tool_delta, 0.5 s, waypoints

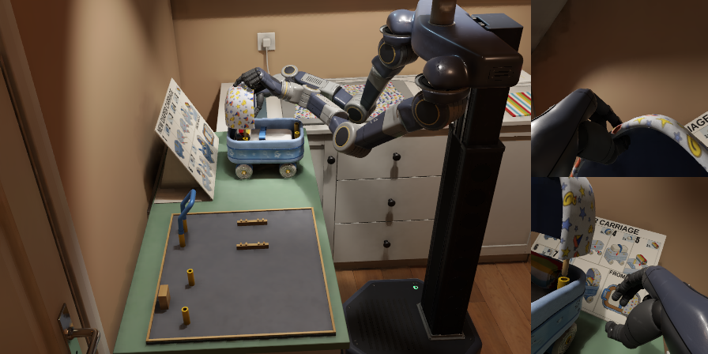R -106 846 1783, -39 77 -51, -86 -50 -8, 30, tips 15 24 124, 24 69 125, 7 69 125, -10 40 66, -22 39 60. L -113 668 1624, -95 29 -13, 29 96 0, 0, tips 16 -38 123, 16 -55 125, 6 -45 63, -10 -42 56, -22 -41 51. Base. Camera 973, -2 53 85, 100 3 0

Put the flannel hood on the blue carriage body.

R500500500500500500501t500500500i499500501m500500500r500500499l500500500 L499505504500499499500t501483493i504520491m500501500r500500500l501501500 B500500500
